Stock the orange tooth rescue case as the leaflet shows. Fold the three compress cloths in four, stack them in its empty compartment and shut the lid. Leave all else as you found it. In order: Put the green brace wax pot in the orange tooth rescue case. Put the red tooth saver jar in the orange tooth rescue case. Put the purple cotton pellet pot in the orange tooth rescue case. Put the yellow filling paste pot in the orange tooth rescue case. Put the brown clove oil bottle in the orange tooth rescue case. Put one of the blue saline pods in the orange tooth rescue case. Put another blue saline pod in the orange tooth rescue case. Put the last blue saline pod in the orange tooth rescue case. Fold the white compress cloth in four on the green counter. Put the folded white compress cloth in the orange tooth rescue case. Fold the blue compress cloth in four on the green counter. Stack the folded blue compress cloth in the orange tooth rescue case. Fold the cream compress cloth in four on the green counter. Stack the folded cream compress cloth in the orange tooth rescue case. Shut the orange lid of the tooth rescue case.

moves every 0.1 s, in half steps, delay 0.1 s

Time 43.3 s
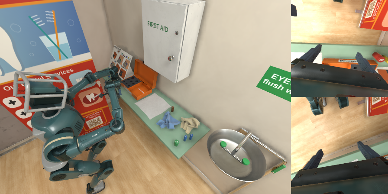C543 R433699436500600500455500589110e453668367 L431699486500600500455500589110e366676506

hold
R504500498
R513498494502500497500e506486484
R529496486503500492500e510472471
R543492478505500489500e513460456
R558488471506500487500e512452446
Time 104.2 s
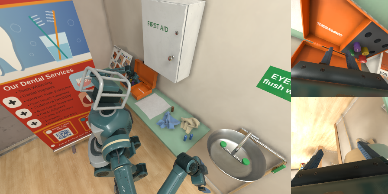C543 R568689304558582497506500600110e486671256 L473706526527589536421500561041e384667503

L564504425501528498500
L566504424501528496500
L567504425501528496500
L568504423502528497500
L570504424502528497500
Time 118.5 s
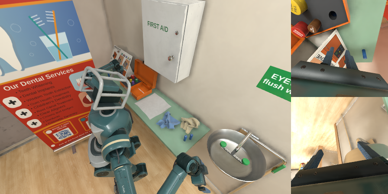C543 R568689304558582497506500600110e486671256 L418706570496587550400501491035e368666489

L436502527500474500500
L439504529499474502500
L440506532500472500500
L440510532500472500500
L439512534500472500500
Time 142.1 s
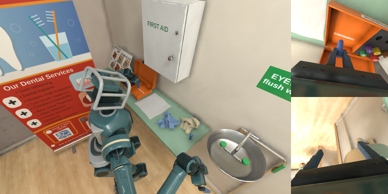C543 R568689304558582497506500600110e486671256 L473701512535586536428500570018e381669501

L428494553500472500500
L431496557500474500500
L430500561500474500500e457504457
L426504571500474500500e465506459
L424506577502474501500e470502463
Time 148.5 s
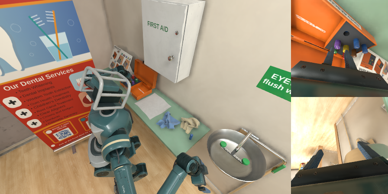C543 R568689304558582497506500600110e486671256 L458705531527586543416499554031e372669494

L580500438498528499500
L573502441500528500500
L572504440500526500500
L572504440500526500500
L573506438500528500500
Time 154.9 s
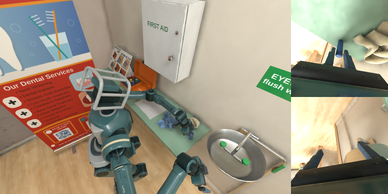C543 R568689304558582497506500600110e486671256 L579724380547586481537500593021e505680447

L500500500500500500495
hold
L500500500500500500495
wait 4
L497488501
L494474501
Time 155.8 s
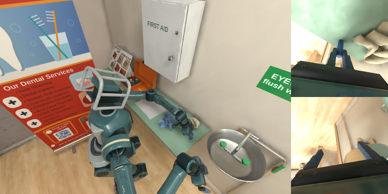C543 R568689304558582497506500600110e486671256 L579724380547587481537500593019e505680447

L491450503
L484434506
L480434516500498500500
L476448525500496500500
L469464539499492502500
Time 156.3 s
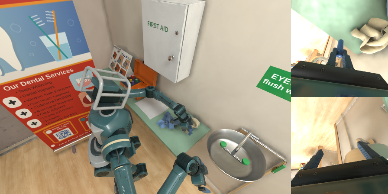C543 R568689304558582497506500600110e486671256 L574708383547586482536500593019e504673452

L460476553499488502500e487484559
L453482567500488500500
L446484577502488501500
L441486585502488501500
L438488589502488501500
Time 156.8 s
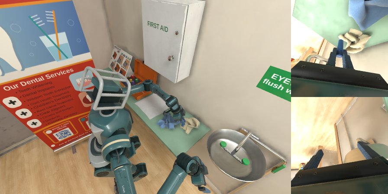C543 R568689304558582497506500600110e486671256 L563703398549586486527500596019e500671467

L436494592501488503500
L434496591499488502500e446502584
L437498588499486502500e443498575
L442500584502484501500e442496569
L446502584502482501500
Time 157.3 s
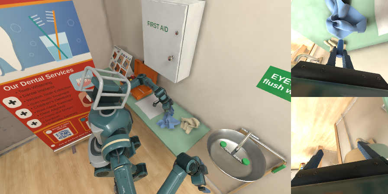C543 R568690304558582497506500600110e486671256 L546701422550586492515500599019e487671489

L447500583499480502500
L449506584499480502500
L452506583502480501500
L452506586502480501500
L452504586500480500500
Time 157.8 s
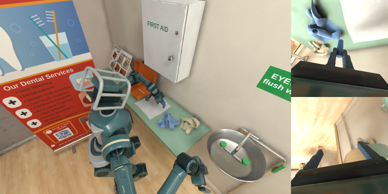C543 R568690304558582497506500600110e486671256 L531702446550586502496500600019e466673507

L454504587500478500500
L454506587501478503500
L453506584501480503500e411492529
L452504583500480500500
L452504583500480500500
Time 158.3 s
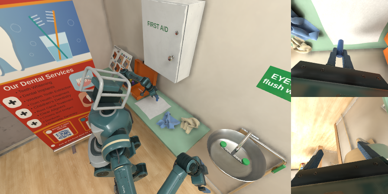C543 R568689304558582497506500600110e486671256 L519703467549587510479500598019e447673515

L453504581500480500500
L451502578502478501500
L449500576502478501500
L445500571500476500500
L442500569500474500500
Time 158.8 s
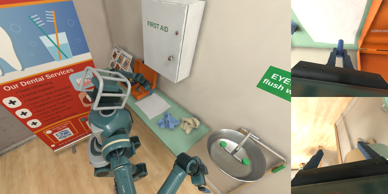C543 R568690304558582497506500600110e486671256 L504704489546587521458500591019e417672516

L436498563500472500500
L434496559500472500500
L430496554500472500500
L428496553499472502500
L427496552501472503500e428500467
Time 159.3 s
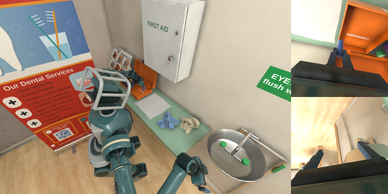C543 R568689304558582497506500600110e486671256 L488703503540586531439501579019e399670511

L425496551502472501500e427504461
L424496553500472500500
L423498554500472500500
L422500559500474500500
L418502565502474501500
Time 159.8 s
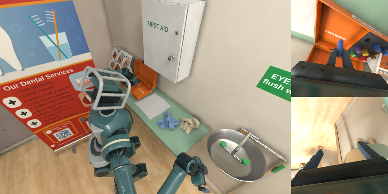C543 R568690304558582497506500600110e486671256 L466702519530587540419500559019e376669497

L414508570500474500500e447506446
L419514566500474500500e457508452
L442520548500478500500
L469526525502484501500
L488528511
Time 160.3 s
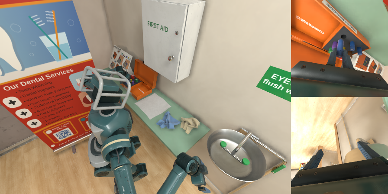C543 R568689304558582497506500600110e486671256 L448707533521587545409500541019e366670486

L498526503
L500516500
hold
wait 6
L502502501
L500506500
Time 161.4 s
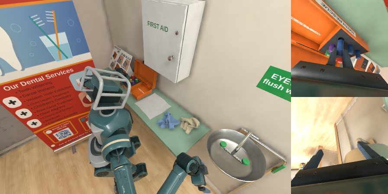C543 R568689304558582497506500600110e486671256 L448710533520586546409500541019e366670486

L500508500
L500508500
L500510500
L500510500
L500508500
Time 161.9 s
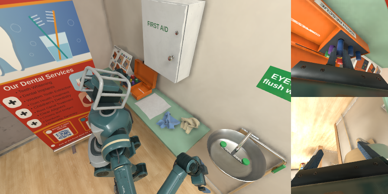C543 R568689304558582497506500600110e486671256 L448713533520586546409500541019e366670486

L500508500
L500508500
L500508500
L500508500
L500508500
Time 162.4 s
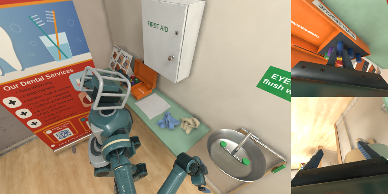C543 R568689304558582497506500600110e486671256 L448715533520586546409500541019e366669486

L498508499
L498508499
L500508500
L500510500499498502500
L500510500
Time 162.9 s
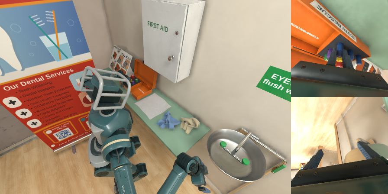C543 R568689304558582497506500600110e486671256 L448717533520586546409500541019e366669486

L500508500e497508501
L500506500
hold
hold
L500500500
hold
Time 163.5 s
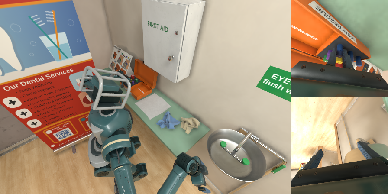C543 R568690304558582497506500600110e486671256 L448718533520587546408500540019e366670486

hold
hold
L500500500500500500514
L500500500500500500512
hold
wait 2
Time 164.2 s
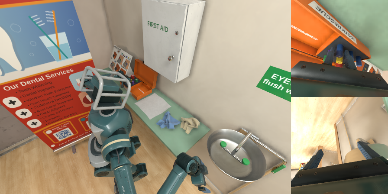C543 R568689304558582497506500600110e486671256 L448718533520587546408500540031e366670486

hold
L500492500
L500480500
L498460499
L500448500500502500503
L502462497498512503500
L506486494495522504505
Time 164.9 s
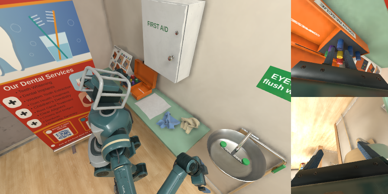C543 R568689304558582497506500600110e486671256 L448709533520587546409500541031e366669486

L513498492494528506500
L519500486496532507508e508508510
L523504480494534508500
L528504476493534507500
L533504472493534507500
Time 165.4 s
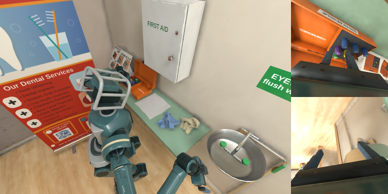C543 R568690304558582497506500600110e486671256 L452709530526590536422497562039e367670488

L537504470496534507504
L538504468496532507500
L539504466493532507503
L541506465493534507500
L539506463494534508500
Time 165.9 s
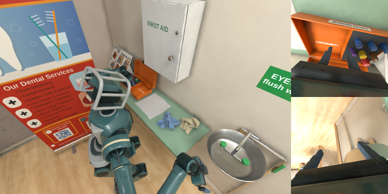C543 R568689304558582497506500600110e486671256 L463710521528594521447497585046e375669496

L538506465496534507500
L537504467494532506504
L534504467493532507500
L531504468494534508500
L527506470497534508500
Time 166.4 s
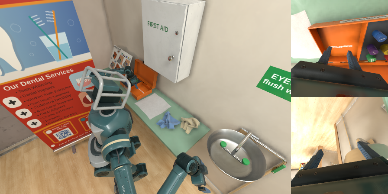C543 R568689304558582497506500600110e486671256 L472711512526596507476500597050e385669504

L525506473501532506500
L525504473503532507500
L525504473504534508504
L525506473504534508500
L523506472503534507500
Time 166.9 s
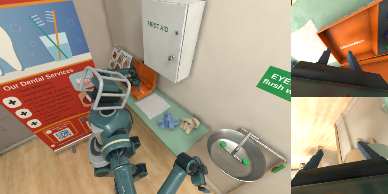C543 R568689304558582497506500600110e486671256 L479713505521598501507497600054e395669510

L523506472502534508500
L525506473502534508500
L525506473503534507500
L522506474503532507503
L522508474504532508500
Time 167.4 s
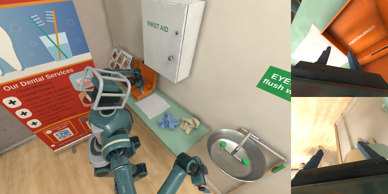C543 R568689304558582497506500600110e486671256 L486714498514599498538497593054e407671514

L522508474504534508504
L522508474503534507500
L522506474503534507500
L522508474503534507500
Re500498500 L522508474504532508500e548500503
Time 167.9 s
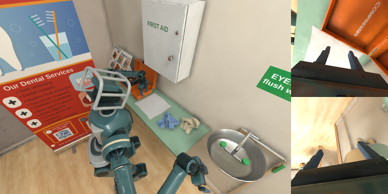C543 R568689304558582497506500600110e486671256 L492716491506600498565497576058e420673517

L518508476503530507500
L516504479501526506503
L510504485502518504500
L507502493501510503500
L502502497
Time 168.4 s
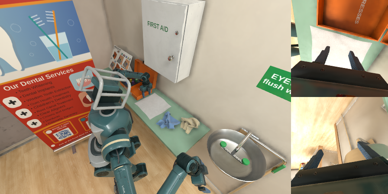C543 R568690304558582497506500600110e486670256 L496718486501600500580500561061e428673517

L501502498500502500500
hold
hold
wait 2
L503500499
L507500497 B499501502
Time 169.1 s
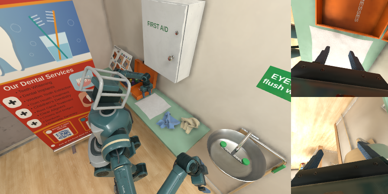C543 R568689304558582497506500600110e486670256 L496718485500600500581500559061e429674517

L513500492500502500500 B498502505
L519500489500504500500 B496503508
L526500486500504500500 B495504510
L531500482500504500500 B494506512
L536500478500506500500 B493507514
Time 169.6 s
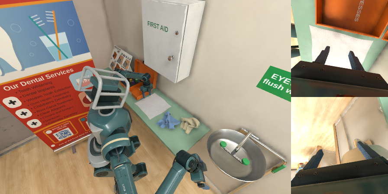C543 R568690309558582498503500600110e487670259 L496718485500600500581500559061e430674518

L541500475500506500500 B492507516
L545498472500508500500 B492508517
L550500468500508500500 B491509519
L556500467500508500500 B490509521
L557500466501508498500 B489510522
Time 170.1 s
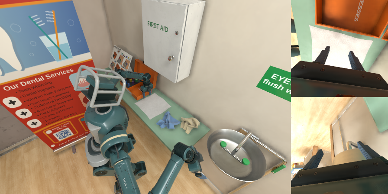C543 R567690320558582502498500600110e489670264 L497718485500600499581501559061e431675518

L559498462501510498500e568496481 B488510523
L561500463500510500500e567492480 B488511523
L561500463498510499500e566496477 B488510524
L562500462499510497500 B489511524
L562500462501510498500 B489511524
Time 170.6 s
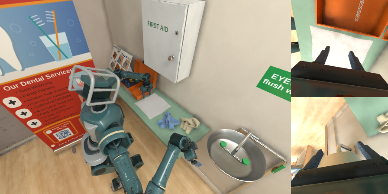C543 R564689336557582507488500599110e492671275 L496718485500600500581500558061e429675516

L561500463500510500500 B488511524
L559500465500508500500 B488510523
L557500466500508500500 B489509522
L554500466501508498500 B490509521
L550500468501508498500 B491509520
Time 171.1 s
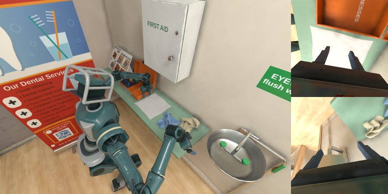C543 R560690351557582512480500598110e494671284 L496718485500600500581500559061e427675512

L545500472498508499500 B491508518
L543500476498506499500 B492507516
L536500478500506500500 B493506514
L529500481 B494506512
L524500485501504498500 B495505510
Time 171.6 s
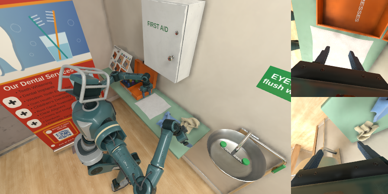C543 R556689361556582515474500597110e494671290 L496718485500600500581501559061e425674507

L519500489 B497503507
L512500493500502500500 B498502505
L508500496
L501500498
L500500500
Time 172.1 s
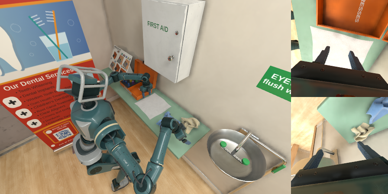C543 R555689364556582516473500596110e494671291 L496718485500600500581500559061e425674506

hold
hold
R497502508499502502500
R494506516501506503500 L500502500
R491512532501512506500 L502504501
R486518546499516509500 L502504501
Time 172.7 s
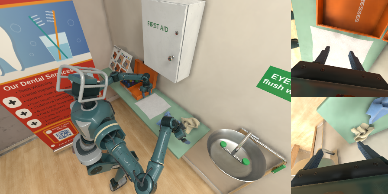C543 R555690365555582515474499597110e496671292 L496718485500600500581500559061e425674506

R483522558499520512500 L502506501
R479524563499524512500 L502508501
R477524567499526512500 L502506501
R477522567499524512500 L502506501
R477522567501524513500 L502506501
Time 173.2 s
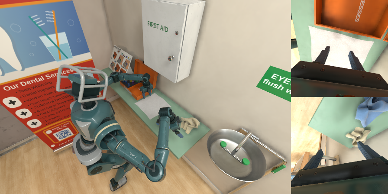C543 R550696380549587505494498600110e508669307 L496720486500600500581500559061e425675506

R476524565501524513500 L502506501
R476522565501524513500e534490575 L502506501
R476522565501524513500 L502508501
R477518564499524512500 L502508501
R477520564501524513500 L502506501
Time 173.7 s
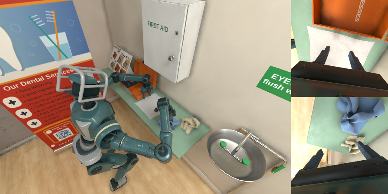C543 R543702399537593495519498598110e520667331 L497722486500600500581500559061e425676506

R477520564501526513500e514484572 L502506501
R476518565504526512500e509480569 L502506501
R476514565505524511500e506484567 L502506501
R476514565508524510500e503488560 L502508501
R476512565508524510500e500488560 L502506501
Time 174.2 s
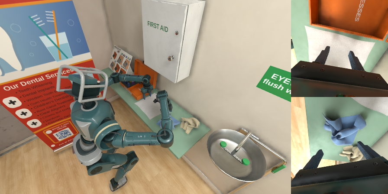C543 R537707416524596489541500591110e522663349 L497723486500600500581500559061e425677505

R473512566508524510500 L500506500
R473512566508524510500 L502506501500498500500
R474514564508524510500 L502508501
R477514564506524509500 L502508501
R476518561506526509500 L502506501
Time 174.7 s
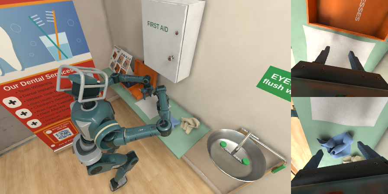C543 R530710433513599491561499579110e521664365 L498725486500600500580500559061e425678505

R478520558509524508500 L502506501
R481524554509524508474 L502506501
R483534551509520508500 L502506501
R485546548507514507461 L502506501
R488554540507512504500 L502506501
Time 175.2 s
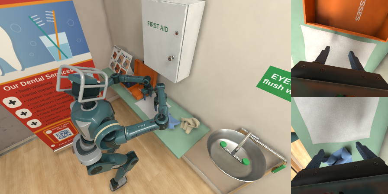C543 R524716447504600496575500566096e519668374 L498727487500600500580500559061e426678505

R489554534505510503473 L502506501
R494542523505508503500
R498526513
R498510506
L499500502
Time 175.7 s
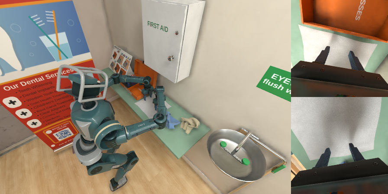C543 R522728455500600500580500559060e517674380 L498728487500600500580500559061e426679505

R500500500
hold
hold
hold
R498504499 L500506500
R497508498 L501510498
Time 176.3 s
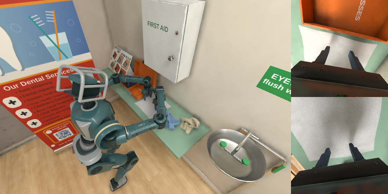C543 R522728455500600500580500560060e517675380 L498728487500600500580500559061e426679505

R497512498 L501514498
R497512498 L501514498
R497512498 L500514500
R497510498 L500512500
hold
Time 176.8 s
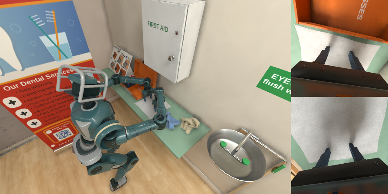C543 R521731454500600500580500560060e517676379 L498731487500600500580500559061e426681505

hold
L500500500
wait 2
R501502498 L500504500
R500506500 L500506500
R500508500 L500508500
R500508500 L500506500
